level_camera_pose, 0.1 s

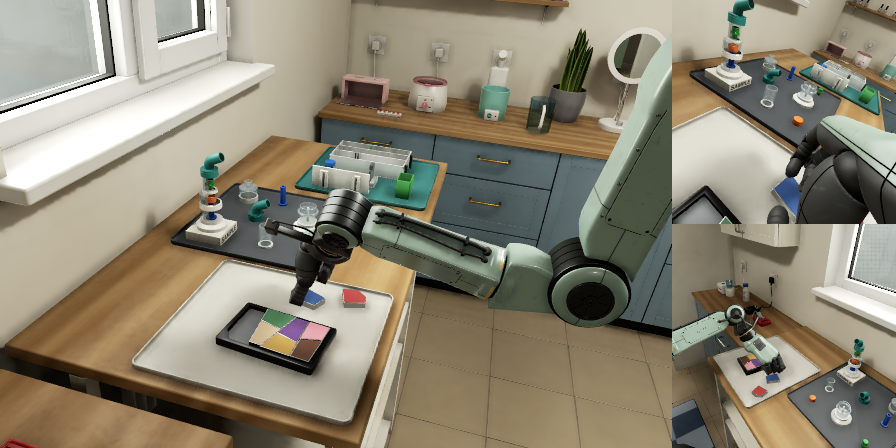R -32 586 849, -26 97 2, 8 0 100, 23, tips 23 27 129, 23 85 130, 8 52 89, -13 49 80. Camera 1450, 3 46 89, 100 -6 0
R492647462474597502508500600023t500500500i500500500m500500500r500500500

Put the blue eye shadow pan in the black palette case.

R494647466480598507535500594023
